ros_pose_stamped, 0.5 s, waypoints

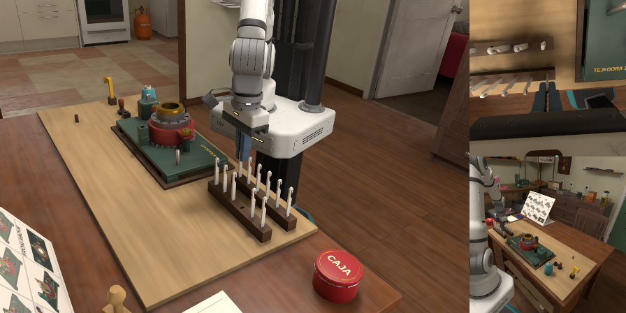R 428 260 96, 0 0 -100, -25 -97 0, 4. Camera 1035 734 527, -67 -55 -49, -65 75 5
pose: {position: {x: 0.4280, y: 0.2601, z: 0.0956}, orientation: {x: -0.992, y: 0.128, z: 0.000, w: 0.001}}
gripper: {position: 0.0036}

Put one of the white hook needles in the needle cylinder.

pose: {position: {x: 0.4280, y: 0.2592, z: 0.1169}, orientation: {x: -0.992, y: 0.129, z: 0.000, w: 0.001}}
gripper: {position: 0.0001}
